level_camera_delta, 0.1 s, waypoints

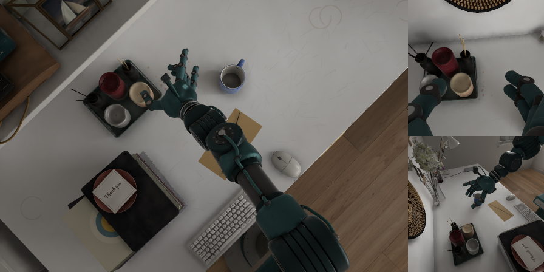R -118 1076 225, -54 62 58, 75 4 66, 81, tips 0 -51 145, 35 102 130, 12 47 146, -12 48 146, -35 103 129. Camera 1341, 0 100 7, 100 0 0

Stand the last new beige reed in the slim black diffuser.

R512486488492510489499t500501499i500500500m500500500r500500500l500500500
